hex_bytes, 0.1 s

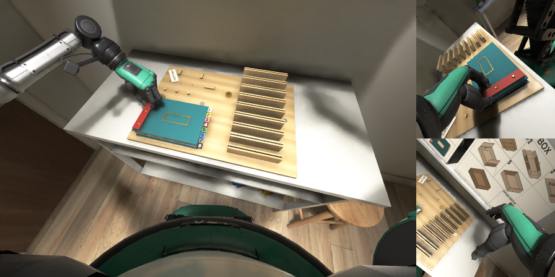R 277 33 275, 0 100 0, 2 0 100, 96, tips 15 -12 123, 21 106 124, 4 106 125, -13 107 122, -28 104 102. L -199 383 353, 1 100 -5, -96 3 29, 19, tips 15 -26 125, 24 -60 126, 7 -59 126, -11 -43 56, -22 -42 51. Base. Head 1 52. Camera 446, 0 87 49, 100 0 0

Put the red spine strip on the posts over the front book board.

80080080080080080000080080080080080080080080080080080080080080080080080080080981B7F1F50800800800800800800800800800800800800800800800800800800800800
